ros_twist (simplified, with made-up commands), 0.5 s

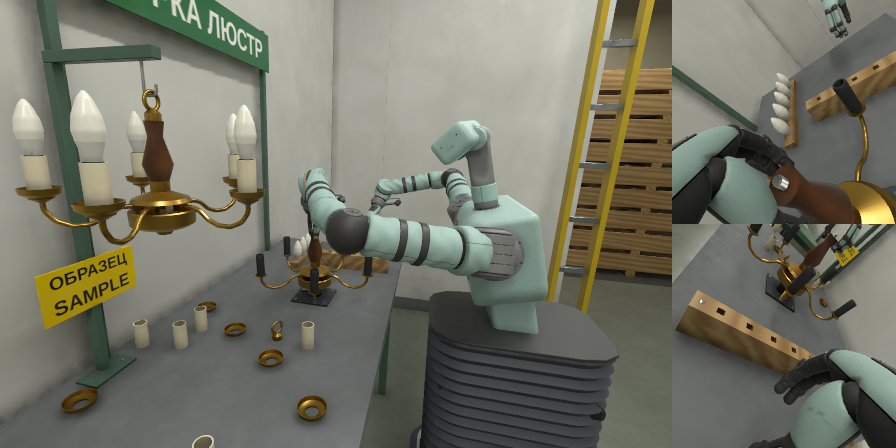R 462 -440 121, 0 0 -100, 50 87 0, 46, tips 13 10 105, 20 68 105, 5 68 106. L 574 4 213, -2 -5 -100, -48 88 -3, 44, tips 12 -11 104, 20 -67 105, 6 -68 105. Base. Camera 246 972 498, 25 -94 -24, -96 -26 2

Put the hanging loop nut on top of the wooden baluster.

right_twist: {linear: {x: -0.001, y: -0.001, z: 0.000}, angular: {x: 0.00, y: 0.00, z: 0.00}}
right_gripper: {position: 0.046}
right_thumb: {thumb_x: 0.000, thumb_y: 0.000, thumb_z: 0.000}
right_index: {index_x: 0.000, index_y: 0.000, index_z: 0.000}
right_middle: {middle_x: 0.000, middle_y: 0.000, middle_z: 0.000}
left_twist: {linear: {x: 0.027, y: 0.069, z: 0.069}, angular: {x: 0.02, y: -0.01, z: 0.27}}
left_gripper: {position: 0.046}
left_thumb: {thumb_x: 0.000, thumb_y: 0.000, thumb_z: 0.000}
left_index: {index_x: 0.000, index_y: 0.000, index_z: 0.000}
left_middle: {middle_x: -0.002, middle_y: -0.002, middle_z: 0.000}
cmd_vel: {linear: {x: 0.000, y: 0.000}, angular: {z: 0.000}}
